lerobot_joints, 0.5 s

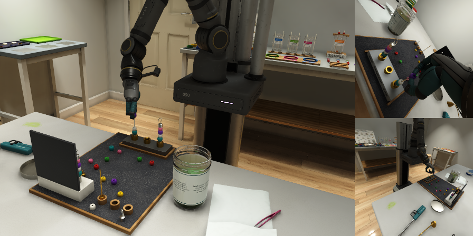R joints 38 24 10 124 -102 -28 55, 446 -101 845, 4 2 -100, 91 42 5, 5, tips 14 26 90, 15 50 92, 5 36 58. Torso joints 528. Base. Camera 1128 350 1201, -84 -37 -40, -42 90 4
{"j1.pos": 38.3, "j2.pos": 24.4, "j3.pos": 9.7, "j4.pos": 124.3, "j5.pos": -102.4, "j6.pos": -28.2, "j7.pos": 55.2, "grip.pos": 6, "thumb_x.pos": 14.3, "thumb_y.pos": 25.7, "thumb_z.pos": 90.1, "index_x.pos": 15.0, "index_y.pos": 50.2, "index_z.pos": 91.8, "middle_x.pos": 5.2, "middle_y.pos": 36.3, "middle_z.pos": 57.9, "t1.pos": 528.0, "forward.pos": 0.0, "left.pos": 0.0, "turn_left.pos": 0.0}

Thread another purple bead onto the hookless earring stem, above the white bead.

{"j1.pos": 39.6, "j2.pos": 30.4, "j3.pos": 11.1, "j4.pos": 123.4, "j5.pos": -94.5, "j6.pos": -26.4, "j7.pos": 45.0, "grip.pos": 8, "thumb_x.pos": 14.3, "thumb_y.pos": 24.2, "thumb_z.pos": 90.1, "index_x.pos": 15.0, "index_y.pos": 51.2, "index_z.pos": 91.8, "middle_x.pos": 5.1, "middle_y.pos": 36.2, "middle_z.pos": 58.5, "t1.pos": 528.0, "forward.pos": -0.2, "left.pos": 0.1, "turn_left.pos": 0.0}
